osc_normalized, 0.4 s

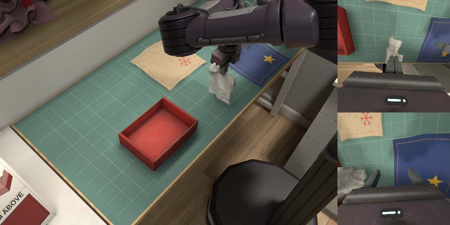R 408 -187 104, 13 27 -96, 3 -96 -27, 78. L 366 18 157, 0 -11 -99, 0 -99 11, 2. Base. Camera -25 783 979, 39 -47 -79, -74 -67 3

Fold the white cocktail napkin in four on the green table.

[0.000, 0.000, 0.000, 0.000, 0.000, 0.000, -0.42, 0.079, 0.345, 0.178, 0.000, 0.000, 0.000, 1.00, 0.000, 0.000, 0.000]
